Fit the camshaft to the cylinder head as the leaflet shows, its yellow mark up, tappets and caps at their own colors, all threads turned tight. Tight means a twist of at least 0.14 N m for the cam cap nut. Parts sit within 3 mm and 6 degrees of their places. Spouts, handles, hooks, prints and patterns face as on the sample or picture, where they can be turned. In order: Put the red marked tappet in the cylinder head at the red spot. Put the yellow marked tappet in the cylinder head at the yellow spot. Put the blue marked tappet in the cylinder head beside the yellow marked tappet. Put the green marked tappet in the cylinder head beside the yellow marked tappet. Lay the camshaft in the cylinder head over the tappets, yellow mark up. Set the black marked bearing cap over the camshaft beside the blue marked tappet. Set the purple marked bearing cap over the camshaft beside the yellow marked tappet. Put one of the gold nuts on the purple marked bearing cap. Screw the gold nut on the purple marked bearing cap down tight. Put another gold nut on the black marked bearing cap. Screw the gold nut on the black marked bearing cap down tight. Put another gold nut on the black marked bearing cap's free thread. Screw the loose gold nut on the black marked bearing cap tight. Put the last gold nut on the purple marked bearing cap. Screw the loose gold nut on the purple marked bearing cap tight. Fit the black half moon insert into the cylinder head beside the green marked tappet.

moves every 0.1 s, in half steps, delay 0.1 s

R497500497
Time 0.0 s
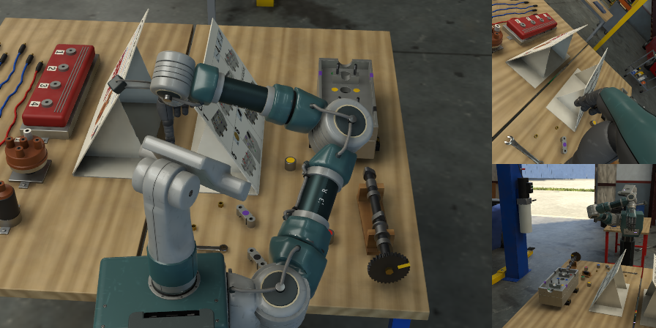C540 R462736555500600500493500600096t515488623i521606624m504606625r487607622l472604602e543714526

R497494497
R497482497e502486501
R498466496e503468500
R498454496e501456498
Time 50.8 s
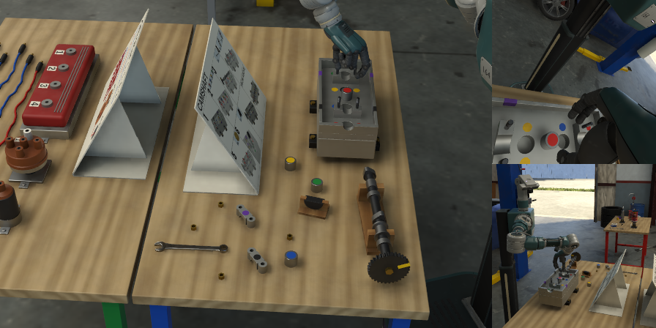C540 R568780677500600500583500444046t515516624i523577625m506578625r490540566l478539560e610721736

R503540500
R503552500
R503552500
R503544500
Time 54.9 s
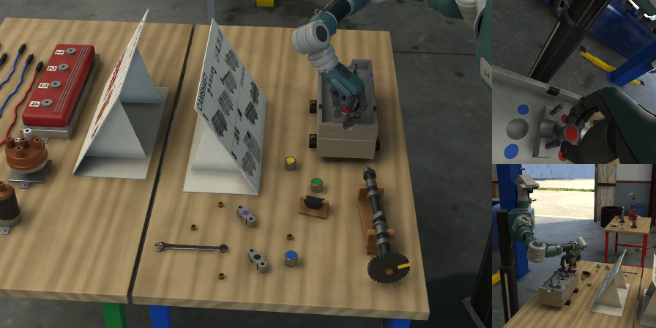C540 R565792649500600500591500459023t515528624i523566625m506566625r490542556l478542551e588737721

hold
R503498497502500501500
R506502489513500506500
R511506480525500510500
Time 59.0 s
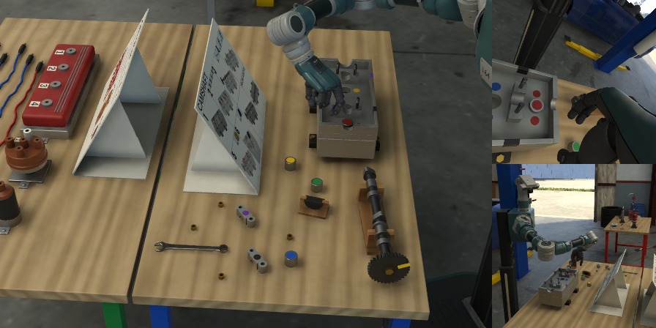C540 R543782638501600500582499443046t515517624i524577625m506577625r490541563l478540557e575738708

R418544467500520503500r500500502
R442574476500514503500r500500502l501500501e479522457
R472586487
R490578497500502503500l501500501
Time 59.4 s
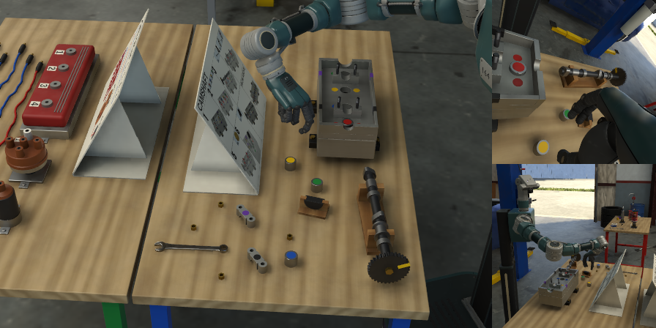C540 R530795632501600500576500435046t515516624i524577625m506577625r490541565l478540558e570743698

R501556498
R503534500l500499501
R504516498
hold
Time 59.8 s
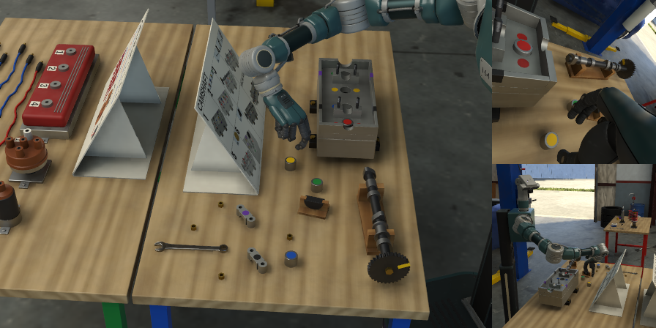C540 R529804632500600500576500435046t515516624i524577625m506577625r490541566l478539559e571746697

hold
R503498500
R503500500
R503508500
R503520500
R503540500
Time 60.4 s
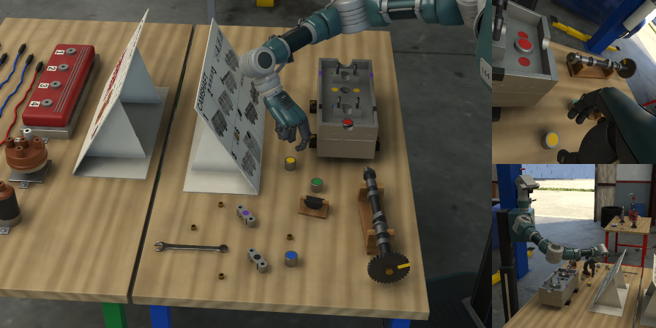C540 R529805633500600500576500435046t515516624i524577625m506577625r490541566l478539560e571747697

R503554500
R504552498
R504544498
R501534498
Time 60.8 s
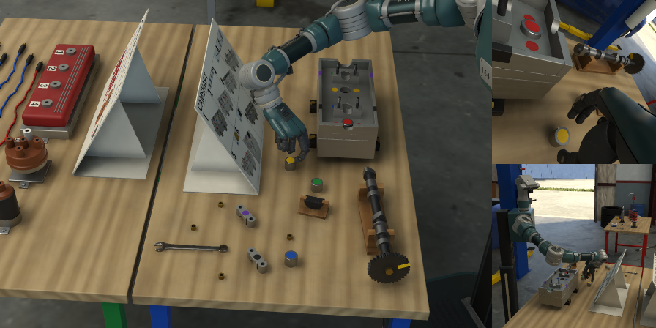C540 R530816632500600500576500435046t515516624i524577625m506577625r490541566l478539560e572752694

R503526500
hold
hold
R501498498
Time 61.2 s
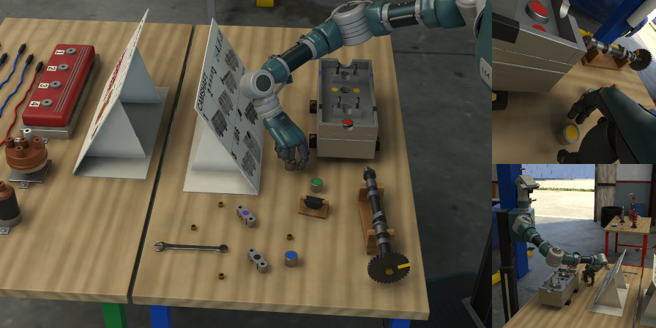C540 R530820633500600500576500435046t515516624i524577625m506577625r490541566l478539560e572753693

Rt500506500i500494500m500495500
Rt500511500i500489500m500489500
Rt500512500i500488500m500488500
R504498498t500510500i500495500m500490500
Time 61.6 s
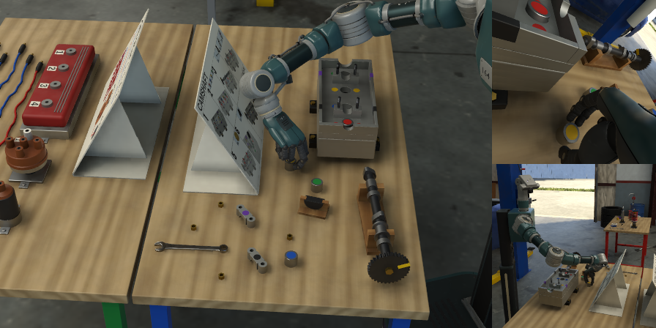C540 R530820633500600500576500435028t515525624i524568626m506568625r490541566l478539560e572753693

Rt500503500i500495500m500495500
Rt500502499i500497499m500499499
Rt501509497i499494498m500496498r500500498l501501498
Rt502516495i499493498m500494497r500500497
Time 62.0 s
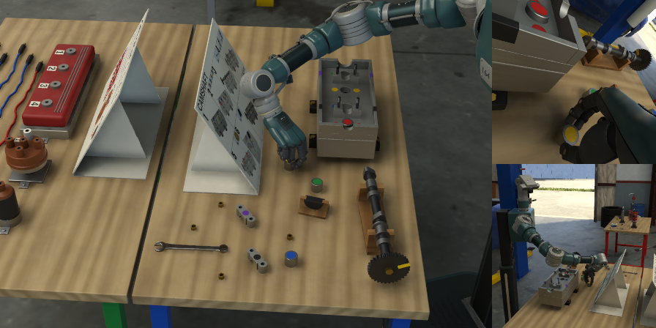C540 R530820633500600500576500435024t515526624i524565625m506566625r490541565l479539559e572753693

Rt502517495l501501497
Rt501511497r500500497
Rr500500497l500500498
Rl500500498
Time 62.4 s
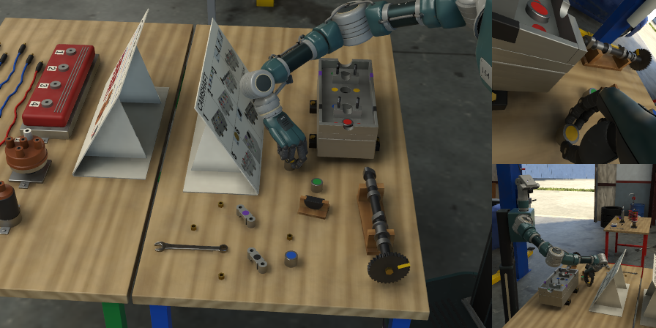C540 R530820633500600500576500435023t515527624i524565625m506566625r490541562l479540556e572753693

Rr500500497l500500498
R501494498
R501484498r500501497l500501498
R503466500e495482506
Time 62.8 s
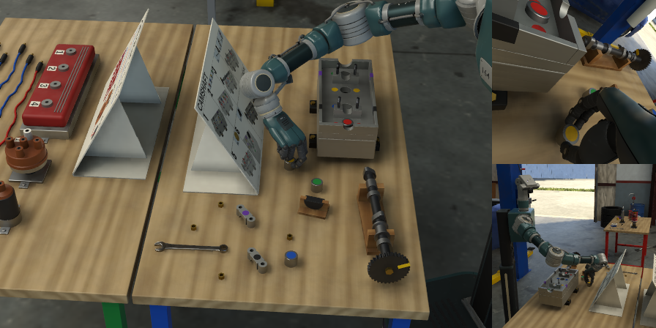C540 R530819633500600500576500435023t515527624i524565625m506566625r490541559l479540554e572753694

R504448498e496474512
R504428498r500501498l500501498
R503408500t501512497
R504394501t501514497i498493498m500493498
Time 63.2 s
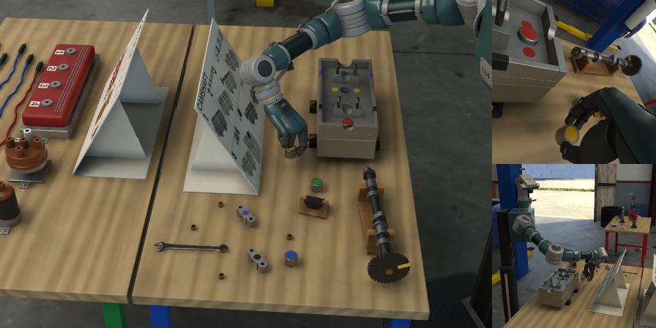C540 R530805633499600500576500435023t515527624i524565625m506566625r490542556l478542551e571747697

R508390506t501515496i498492497r499501499
R519400521501496498500t501516496i498491498
R534414543501494498500m499492497e517462545
R549440563498490499500e533466561
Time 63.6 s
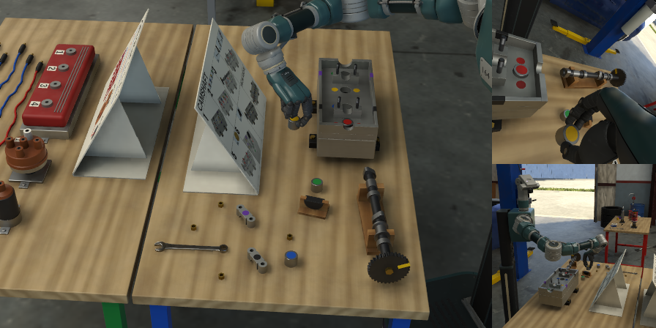C540 R533784637500600500577501436023t515527624i524565626m506566625r489543556l478542551e573739704

R559466579498488499500
R563486587501486498500
R564496589501486498500
R566498587500486500500
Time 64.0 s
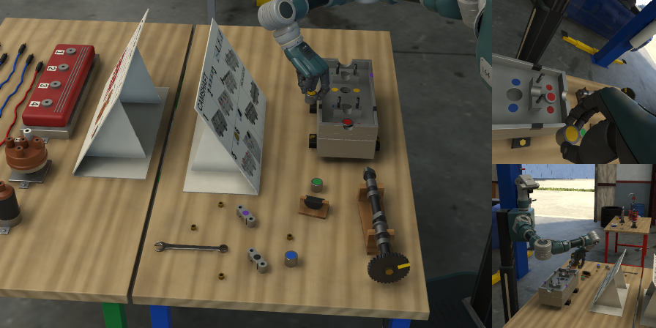C540 R545779656500600500583500444023t515527624i523565626m506565625r489543556l478542551e584734719

R566500587501486498500
R564500589501486498500
R564500589501486498500
R563504585500486500500
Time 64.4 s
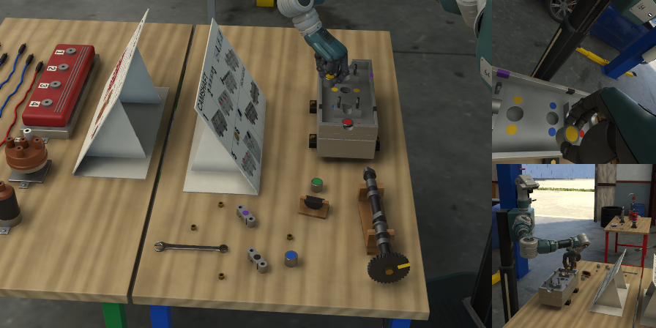C540 R559780675500600500588500453023t515527624i523565626m506565625r489543556l478542551e600727731

R559516579500486500500
R546534564501490498500
R527550537501494498500
R511552514
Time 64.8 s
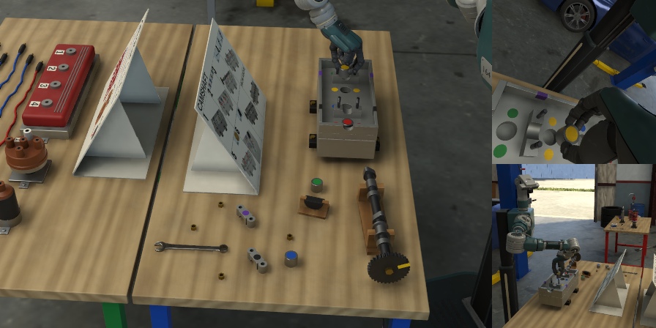C540 R568786688500600500592500460023t515527624i523565626m506565625r489543556l478542551e611721736

R504538501
R503520500
R504506498
hold
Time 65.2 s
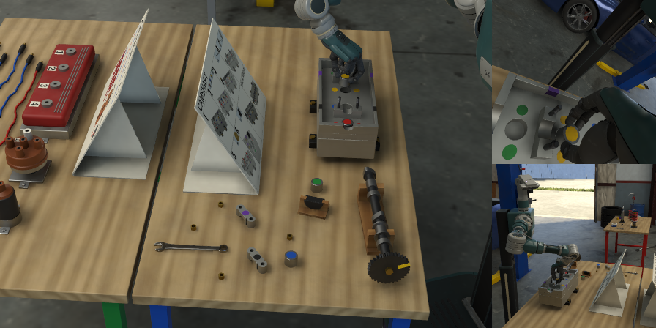C540 R568792689500600500592500460023t515527624i523565626m506565625r489543556l478542551e610722736

hold
hold
R505502491513500506500
R507508485525500510500
R508510481528500510500
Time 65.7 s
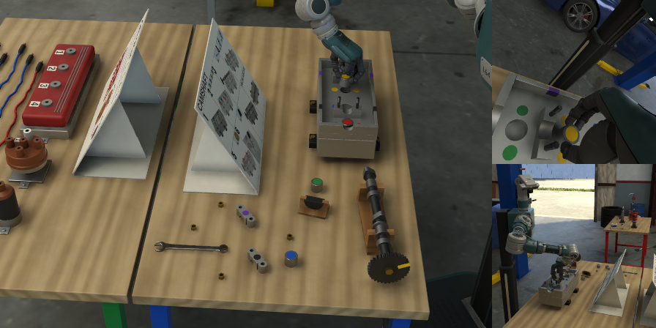C540 R569793688498600506592505460023t515527624i523565626m506565625r489543556l478542551e609723735

R508510484522500508500
R506510487
R506508492
R505506494
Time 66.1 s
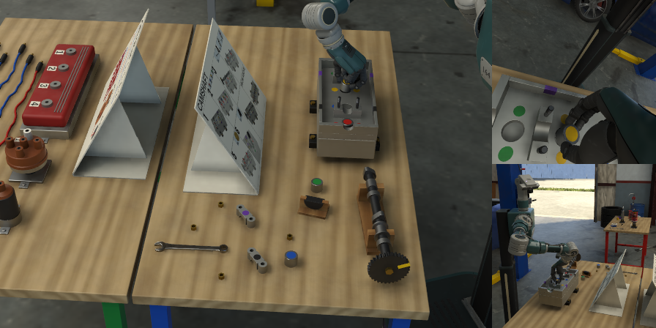C540 R569795686493598519591514461023t515527624i523565626m506565625r489543556l478542551e607725734

R504504495
R502504501491500498500
R499504504481500495500
R498504509474500491500t500511497i500494498m501495498
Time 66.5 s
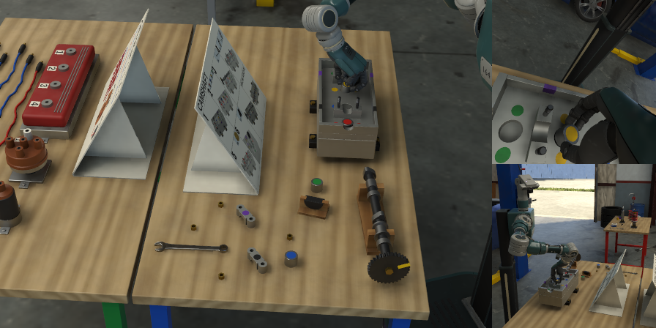C540 R569796686494599515591511461023t515527624i523565626m506565625r489543556l478542551e608724735

R497506510474500491500
R499510507484500495500m500495498
R502512501494500498500
R503508497
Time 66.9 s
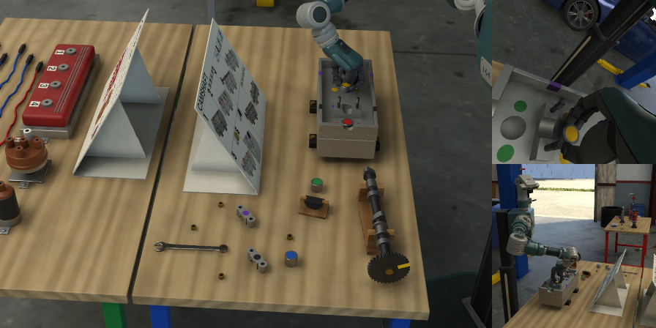C540 R569798687500600500592500460023t514527624i524565625m506566625r489543556l478542551e609724735

hold
Rt501512497i498494498m500494498
R503500500
Rt501509498i499495499m500495498
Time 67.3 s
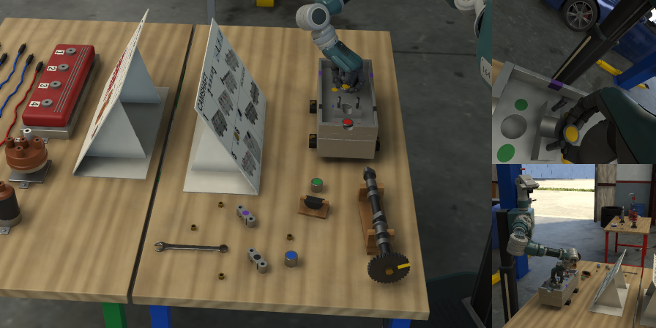C540 R569799687500600500592500460023t514527624i524565625m506566625r489543556l478542551e609724735

R501498498t500503500i500498500m500498500
R501496498t500499500i501500500m500501500
Rt500499500i500501500m500502500
Rt500498500i500502500m500502500
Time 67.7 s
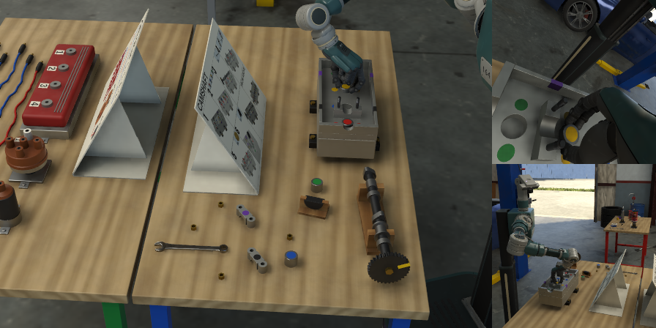C540 R569799687500600500592500460026t514526624i525565626m506567626r489543556l478542551e609724735

Rt500498500i500503500m500502500
Rt500496500i500506500m500504500r500499501l500499501
Rt501497500r500499502l500500503
Rm500503500r500498506l500499504
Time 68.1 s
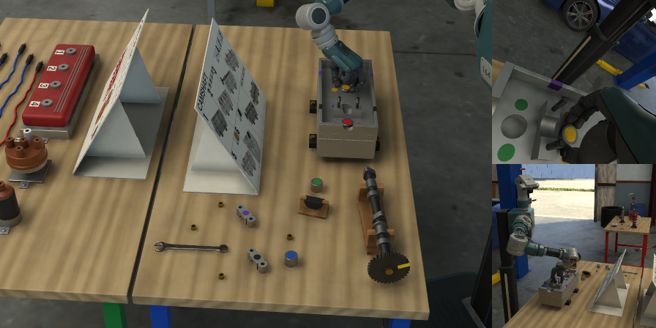C540 R569799687500600500592500460032t514523624i524570626m506570625r490542556l478541551e609724735

Rr500499504l501497504
Ri499500500l501498505
R504498498r501498503
R504488498r501498503
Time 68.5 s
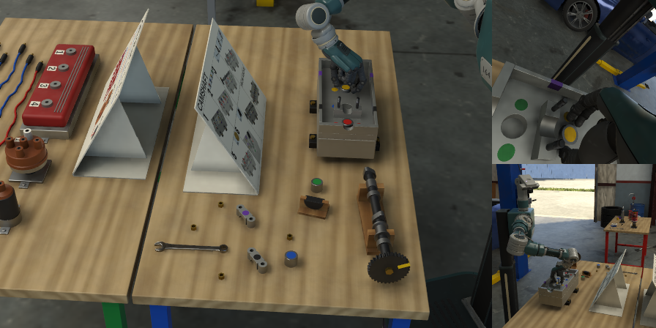C540 R569799687500600500592500460036t515522624i524572626m506572625r490541561l478539557e609724735

R504476498r500499503l501500502
R501456498
R501436498r500501501
R503414497r500501501
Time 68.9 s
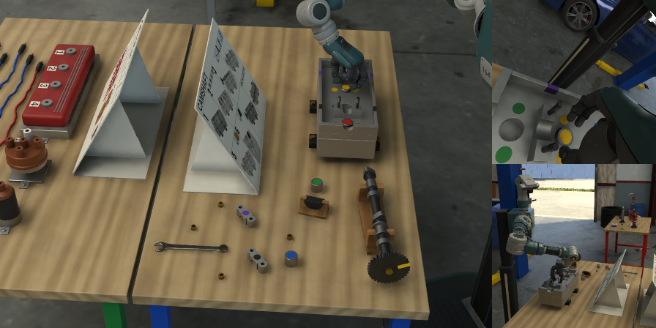C540 R569792687500600500592500460036t515522624i523572626m506572625r490539564l479539559e610722736

R502402488500504500500t500497500i500503500m500503500r500501501
R493414461501512498500t500495500i500505500m500505500r500501501
R480440430501522498500
R472478405500530500500
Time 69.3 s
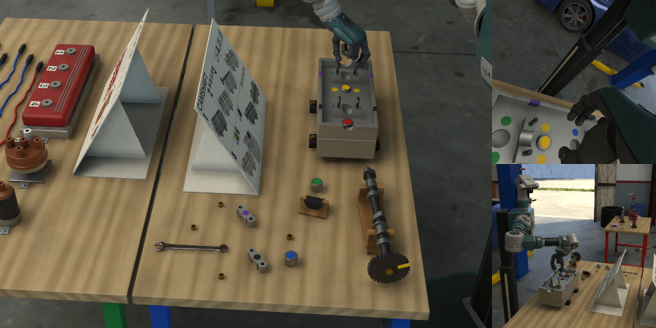C540 R568774682500600500589500455042t515518624i523576626m506576626r490540565l479539560e608722735

R468506394500536500500e448528475
R470518391500536500500
R470520391499536502500
R470522391499536502500
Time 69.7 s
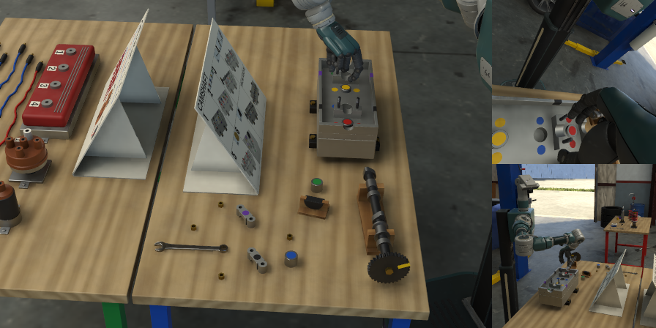C540 R561775660500600501575500434045t515517624i523577626m506577626r490540566l479539560e596728728

R469522389499538502500
R469522389499538502500
R469522389499536502500
R469522389499536502500e451524450
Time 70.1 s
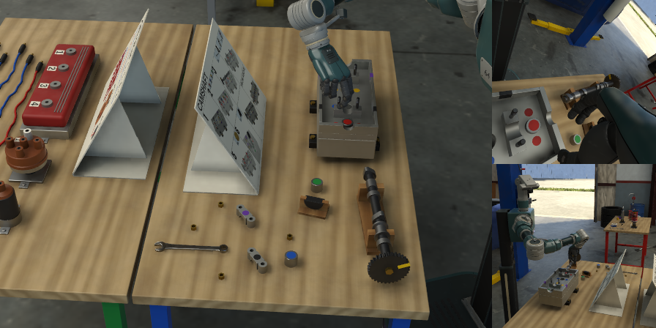C540 R554779637500600500555500417045t515517624i523577626m506577626r490540566l479539560e585736719

R470522391499536502500
R469522392499538502500
R468522391499538502500
R468522391500536503500
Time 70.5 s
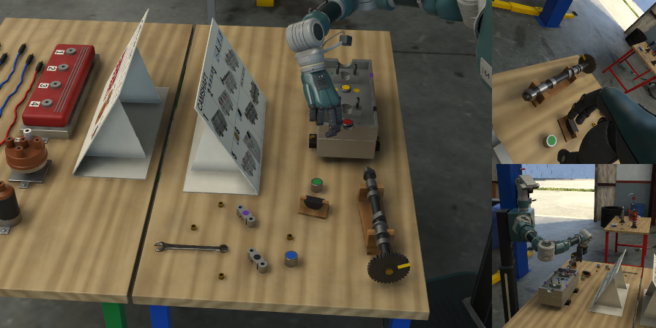C540 R547783615501600500531500405045t515517624i523577626m506577626r490540566l479539560e575741706

R469522389500536503500
R469522389500536503500
R468524391499538502500e465514420
R468522391497538503500
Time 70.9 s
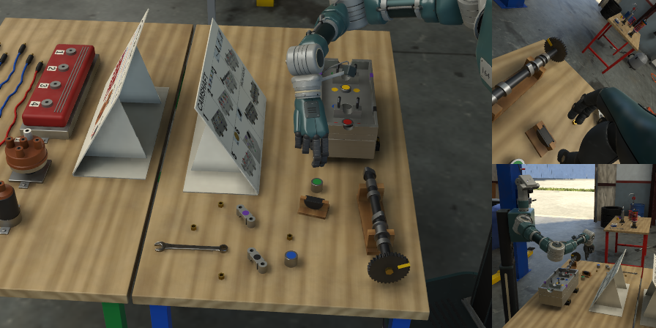C540 R540788592501600501506501400045t515517624i523577626m506577626r490540566l479539560e566745689

R468522391499536504500
R469522389500536503500
R468522391500536503500
R469522392500536503500
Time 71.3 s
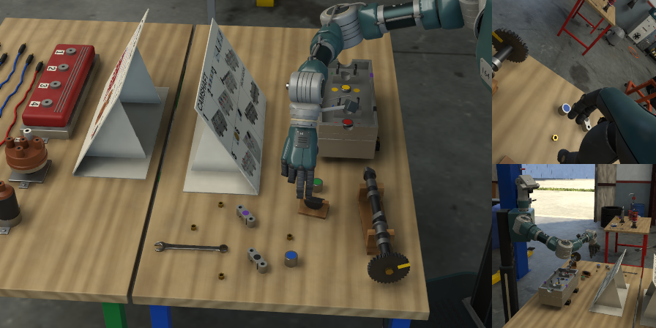C540 R533792569501600500479501402045t515517624i523577626m506577626r490540566l479539560e561747668

R470524398500534503500
R478536420499528504500
R485548449499518504500e507514444
R493544477500510503500
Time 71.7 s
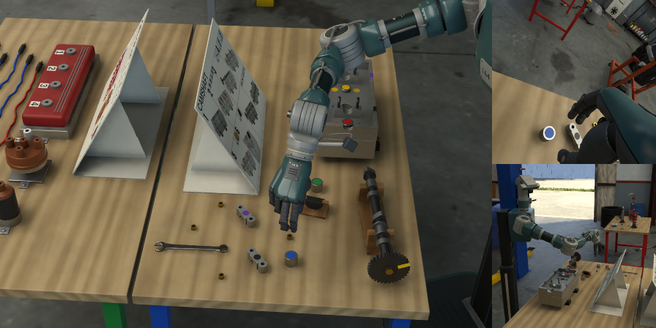C540 R528798550501600500459500409045t515517624i523577626m506577626r490540566l479539560e561750651

R498530493
R503518500
hold
hold
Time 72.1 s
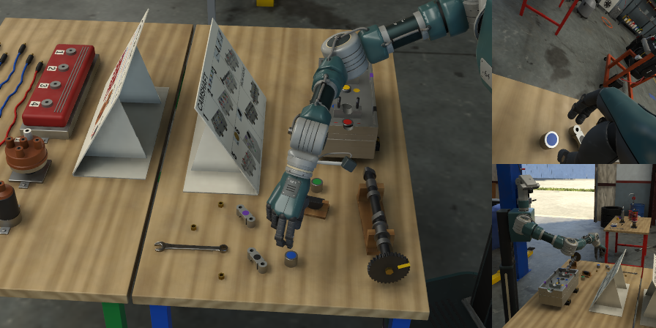C540 R527804548500600500456500410045t515517624i523577626m506577626r490540566l479539560e562751650

hold
R503508497
R503522497
R505540497
R505554497
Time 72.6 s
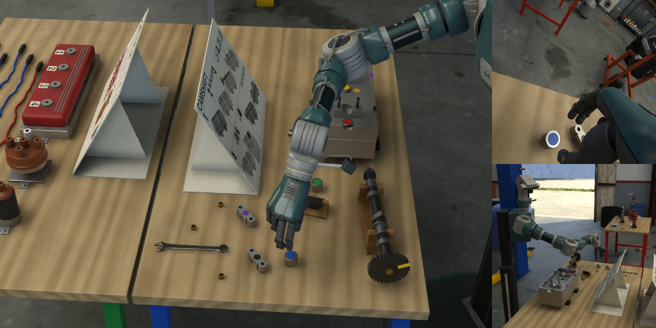C540 R527807548500600500456500410045t515517624i523577626m506577626r490540566l479539560e563753649

R504554498
R501546498
R503534500
R503526500
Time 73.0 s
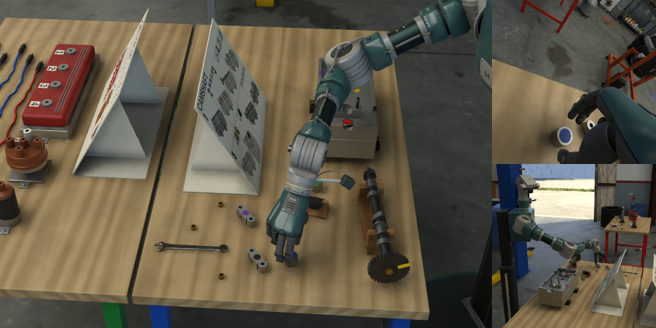C540 R527818548500600500456500410045t515517624i523577626m506577626r490540566l479539560e565758647

R503514500
hold
hold
Rt500504500i500497500m500497500
